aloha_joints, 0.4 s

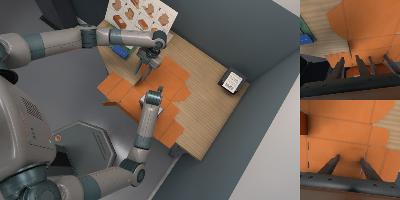R joints 35 10 -51 86 33 -101 27, 565 -39 875, 0 0 -100, 40 -91 0, 85. L joints 51 18 -49 66 68 -111 61, 598 155 961, -43 -15 -89, 40 -92 -4, 45. Torso joints 916. Base. Camera 344 -270 2099, 20 23 -95, 89 -45 8
[0.890, 0.319, -0.851, 1.151, 1.183, -1.941, 1.063, 0.35, 0.619, 0.168, -0.896, 1.498, 0.579, -1.768, 0.463, 0.66, 0.916, 0.000, 0.000, 0.000]

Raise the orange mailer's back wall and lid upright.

[0.906, 0.312, -0.865, 1.116, 1.200, -1.951, 1.059, 0.35, 0.615, 0.166, -0.903, 1.482, 0.568, -1.753, 0.460, 0.66, 0.916, 0.000, 0.000, 0.000]
